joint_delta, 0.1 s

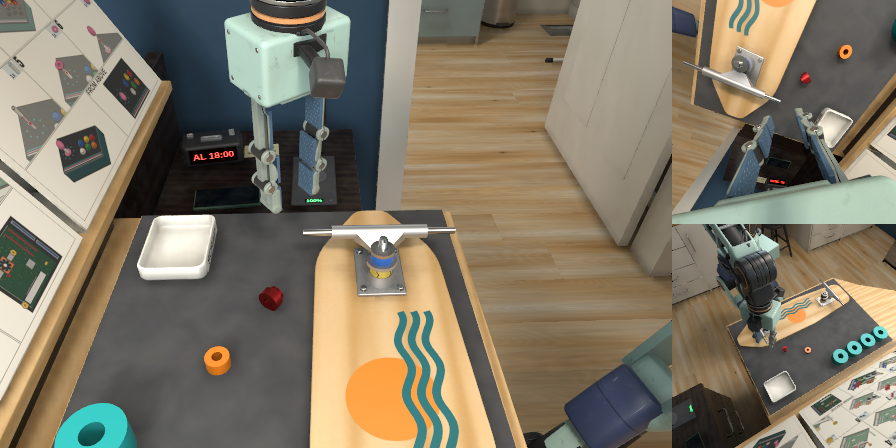R joints 66 40 54 82 -37 72 -120, 498 -312 133, 2 -8 -100, 93 37 -1, 39. Torso joints 274. Base. Camera 603 149 466, -25 -73 -64, -95 32 0

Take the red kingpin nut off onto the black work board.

R427465440538464459693500
